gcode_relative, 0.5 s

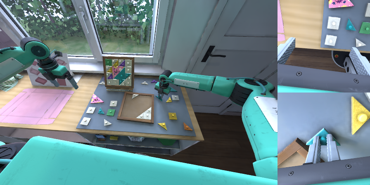R 635 -90 801, 0 0 -100, -47 -89 0, 13. L 441 480 1029, 0 0 -100, 0 -100 0, 110. Base. Head 9 49. Camera 133 14 1401, 65 10 -75, 15 -99 0

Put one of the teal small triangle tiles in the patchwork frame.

T1 G91 G1 X-38.4 Y35.4 Z31.7 A-0.1 B0.0 C28.8 S8.3
